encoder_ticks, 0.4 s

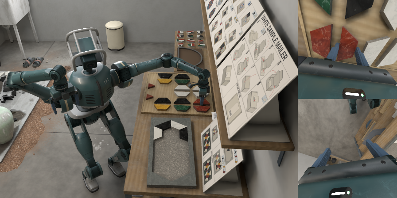R joints -6 137 44 97 -36 107 -142, 320 -266 1161, 0 0 -100, 0 100 0, 110. L joints 119 74 -120 68 97 -91 40, 435 589 871, 0 1 -100, -75 66 1, 49. Torso joints 254. Base. Camera 1554 -581 2130, -66 44 -61, 57 82 -3
1975,3610,2548,3147,1637,3271,430,110,3407,2895,681,2821,3153,1007,2505,49,254,0,0,2048

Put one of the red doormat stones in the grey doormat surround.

1976,3609,2547,3148,1637,3271,430,110,3423,2893,693,2821,3147,980,2509,39,254,0,0,2048
